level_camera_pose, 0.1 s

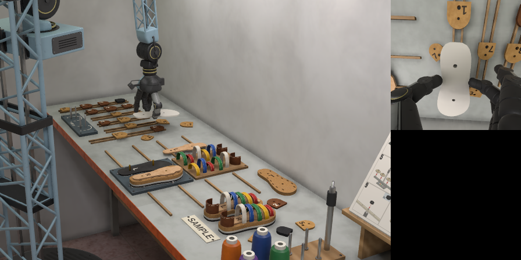R -185 934 2578, 1 100 -3, -47 3 88, 55, tips 0 -42 166, 30 95 177, 0 37 166, -30 95 176. Base. Camera 1020, 0 36 93, 100 -1 0
R454734895501600497453503588055t500500500i500500500m500500500r500500500 B500500500

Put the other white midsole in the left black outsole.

R453733880501600496453504588040t500511497m500486496
